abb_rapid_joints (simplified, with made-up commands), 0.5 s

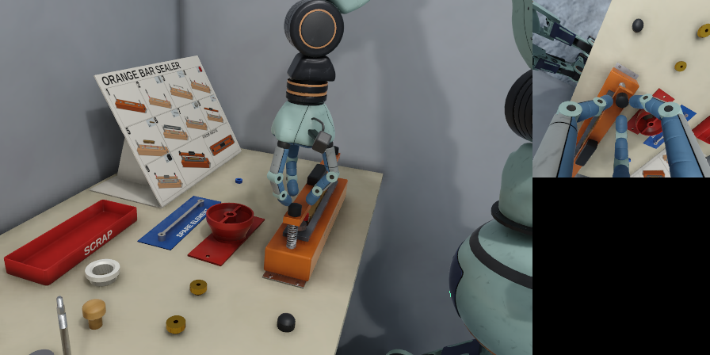R joints -27 7 129 -8 35 24, 294 158 149, -1 0 -100, 99 17 -1, 28, tips 0 -22 147, 19 11 147, -19 11 147. Torso joints 212. Base. Camera 51 748 437, 42 -82 -38, -88 -48 7
MoveAbsJ [-27.0,7.2,129.2,-8.0,35.2,23.6], v10, fine, tool0;
g_MoveTo 28.3;
Set_thumb [0.0,-22.4,146.6];
Set_index [18.9,11.2,146.6];
Set_middle [-19.0,11.3,146.6];
Set_torso [211.9];
Set_base [0.0,0.0,0.0];

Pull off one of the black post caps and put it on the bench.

MoveAbsJ [-27.0,10.1,129.6,-8.7,32.0,24.4], v50, fine, tool0;
g_MoveTo 26.5;
Set_thumb [0.0,-19.9,146.6];
Set_index [17.0,9.9,146.7];
Set_middle [-17.2,9.9,146.7];
